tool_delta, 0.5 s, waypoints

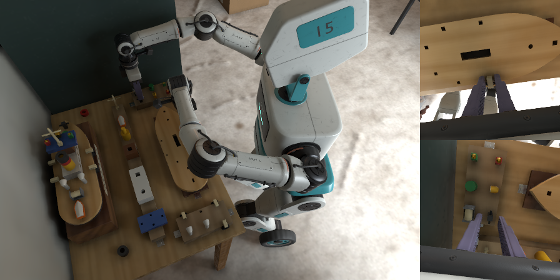R -305 927 836, 0 100 0, 38 0 -92, 35. L -85 937 653, 6 100 2, -38 0 92, 20. Base. Camera 1011, 0 84 54, 100 0 0

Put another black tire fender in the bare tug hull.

R500500500 L500499491500500500501 B500500500
